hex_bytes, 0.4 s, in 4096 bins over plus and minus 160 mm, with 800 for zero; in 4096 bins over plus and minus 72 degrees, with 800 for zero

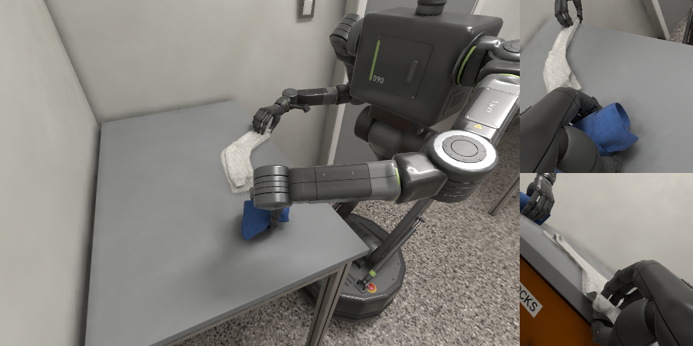R 16 522 918, -41 72 -56, -43 -69 -58, 28, tips 16 29 123, 21 71 125, 4 72 125, -13 69 121, -28 70 110. L 30 505 454, 0 100 0, 6 0 -100, 35, tips 15 -24 124, 21 -73 126, 4 -74 125, -12 -77 122, -28 -80 109. Base. Camera 707, 0 62 78, 100 0 0

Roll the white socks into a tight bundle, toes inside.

83C7FA7D37487FD804C557F380181B8007D18178007AE80D8007B38017FF7C38008018077FA80080080088C7FF8188018007D17F47FF7CB7FE8007CD7F480D7CE802800800800
